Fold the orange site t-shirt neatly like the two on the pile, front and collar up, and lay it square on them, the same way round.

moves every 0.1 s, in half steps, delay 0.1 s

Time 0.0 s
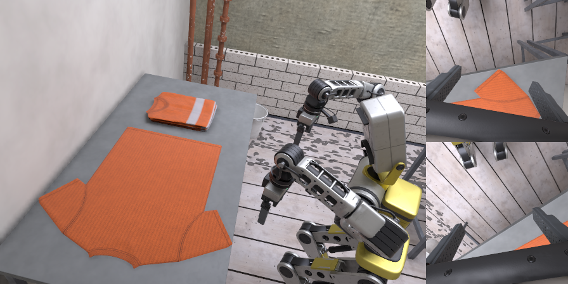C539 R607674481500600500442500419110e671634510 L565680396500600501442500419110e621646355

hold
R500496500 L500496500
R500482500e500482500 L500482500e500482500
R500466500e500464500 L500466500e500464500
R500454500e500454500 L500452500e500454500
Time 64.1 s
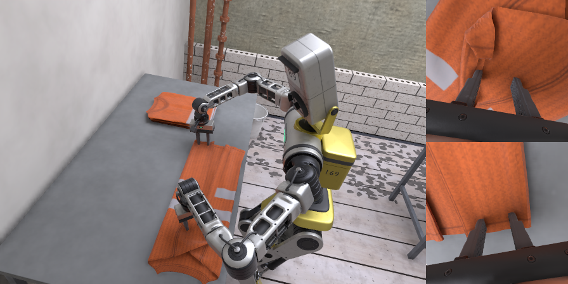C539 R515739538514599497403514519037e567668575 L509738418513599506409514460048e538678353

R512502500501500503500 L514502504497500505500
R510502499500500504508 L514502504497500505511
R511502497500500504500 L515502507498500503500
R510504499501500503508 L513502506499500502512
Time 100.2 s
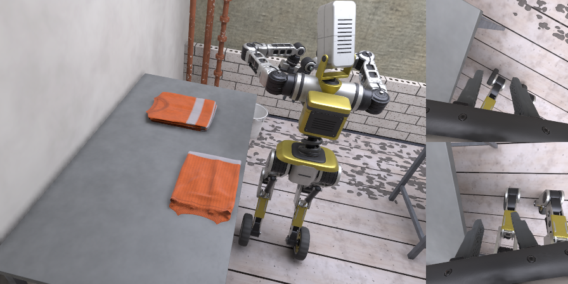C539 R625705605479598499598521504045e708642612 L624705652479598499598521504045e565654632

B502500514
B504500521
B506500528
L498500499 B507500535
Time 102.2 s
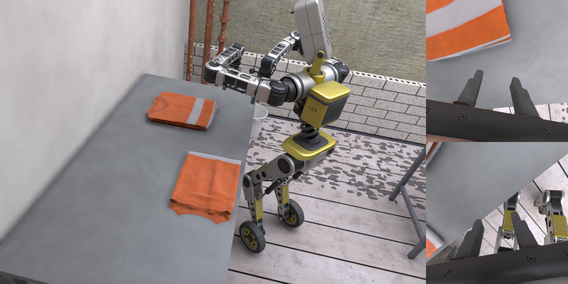C539 R578705591487598484563521575045e628642657 L542705621487598484563520575045e517654565

B516501584
B516501582
L500500500 B515501580
B514501577
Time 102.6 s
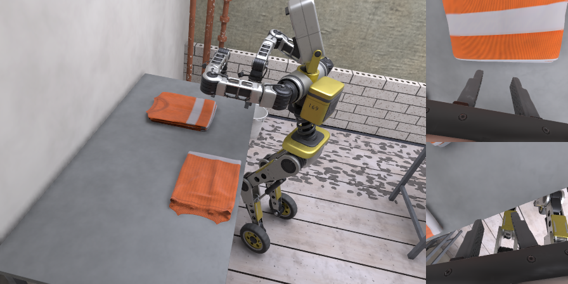C539 R566705578492598481540521589045e599642656 L523705597492598481540520590045e515654539

R500500500 B514501573
B513501569
B512500565
B511500560
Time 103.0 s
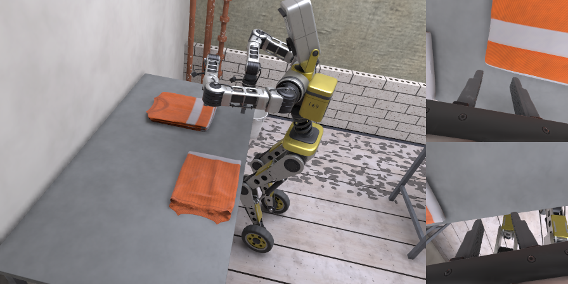C539 R560705567496598480520521596045e575642650 L514705576496598480520520596045e519654517

B511500555
B510501549
B508501543
B507500537
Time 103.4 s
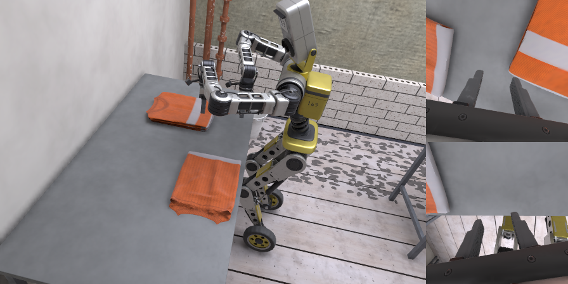C539 R557705558499598479504521598045e558642641 L510705559499598480504520598045e524654501

L501498503 B506500531
R499500502 B505500524
B503500517
B501500510
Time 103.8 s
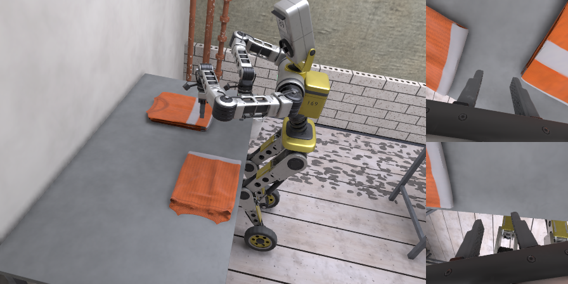C539 R556705552501598479496521598045e549642635 L509705550501598480496520598045e529654493

R501500503
hold
hold
hold
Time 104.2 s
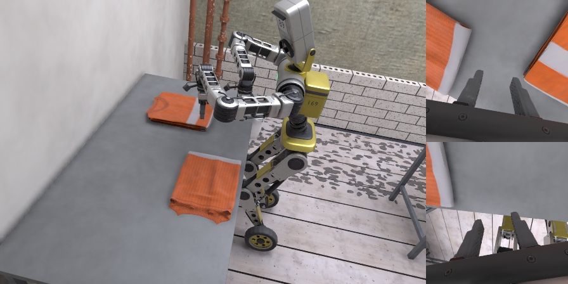C539 R556705552501598479495521598045e548642635 L509705549501598480495521598045e530654491

R498510480488504500500 L499510486488504500500e498492508
R497518458477508503500 L498520473477508503500e497476512
R495524450473510502500 L498524468473510502500e496472518
R497522451473510502500 L499522467473510502500e497474517
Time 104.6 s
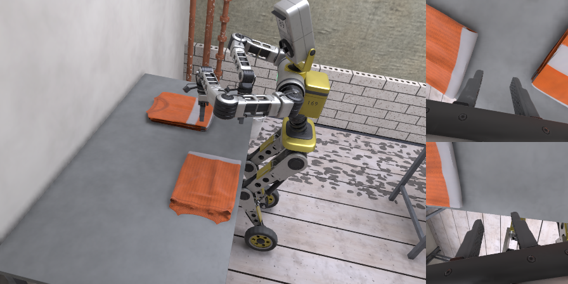C539 R556708547499595469498531595045e547645634 L509708546499595469498531595045e529652493

R496522453471510501500 L499522467473508502500e495478523
R496522453471508501500 L498522468473508502503e495476527
R494520452472508504500 L497520470471510501500e495478527
R495520450472510504500 L497520467471510501500e495480532
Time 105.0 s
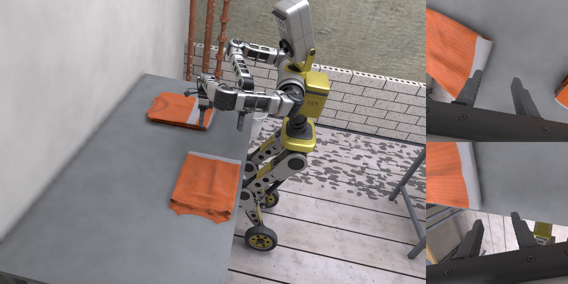C539 R555712538496588453503547588045e546652634 L509712540496588453503547588048e529647497

R496520453471510501500 L497520467473508502500
R496520453471510501503 L498520468473508502500
R496520453473510502500 L498522468473510502500
R496520453473510502500 L497522470473510502500
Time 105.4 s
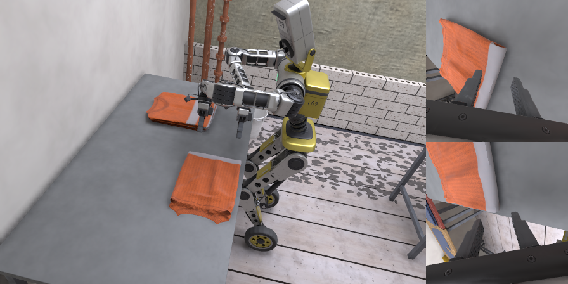C539 R554717526490575434509566574048e546663632 L508717532490575434508566574048e527645503

R495520455473508502500 L497520470473510502500
R496520457473508502500e517574492 L496520472474508500500
R495526466482506503500 L499526476483506501500
R496532479 L498532480
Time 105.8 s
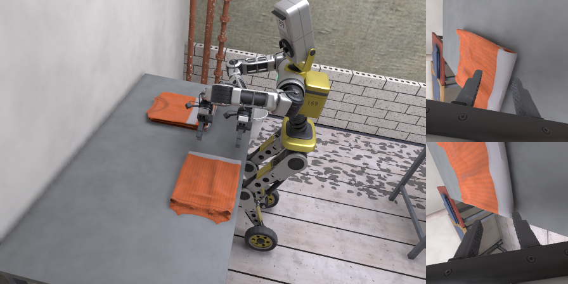C539 R553721516485561422512579560048e549678630 L507721526485561422512579560048e526649508

R498536485497500501500 L497536482
R498536485 L496536483498500499500
R495536485e508522486 L496538483
R497534486e507518488 L498534485499500502500
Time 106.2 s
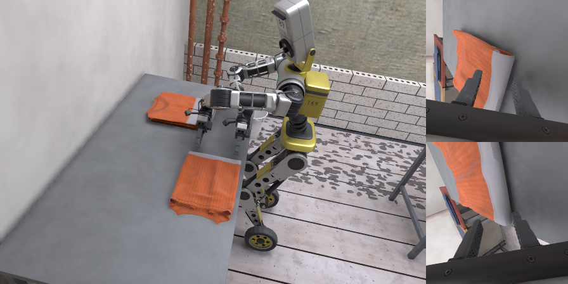C539 R552729513484559421512581558048e551686627 L507729522484559421512581558048e526653508

R498522492e505512491 L499522490
Re502506497 L499508497500500500500
R500500500
hold
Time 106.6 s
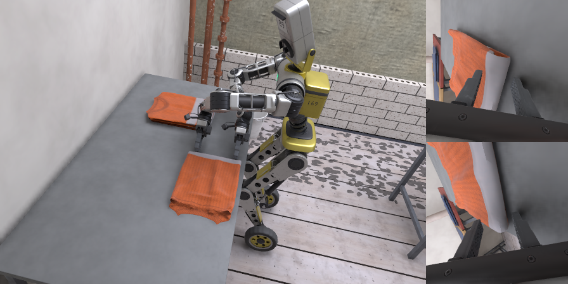C539 R552733511484559421511581558048e552689625 L506733520484559421512581558048e525656508

hold
hold
R499504494497500501497 L499502494497500501500
R497506489494500501500 L497506489
R497504486 L498506485497500501500
